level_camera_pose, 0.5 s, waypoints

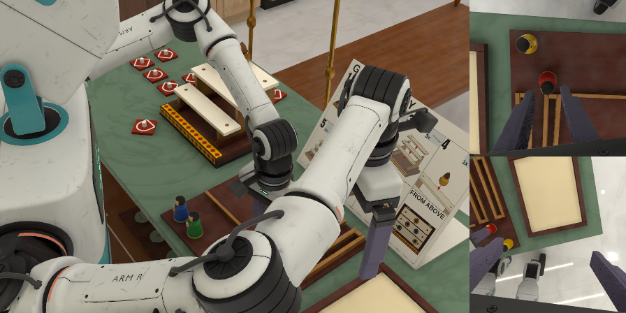R 177 650 569, 0 100 0, 23 0 -97, 128. L 72 869 748, 0 100 0, -74 0 67, 38. Base. Camera 981, 0 65 76, 100 0 0
R544663392500600500523500403128 L518717437500600500426500567038 B500500500

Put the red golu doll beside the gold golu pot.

L519728437500600500426500567038
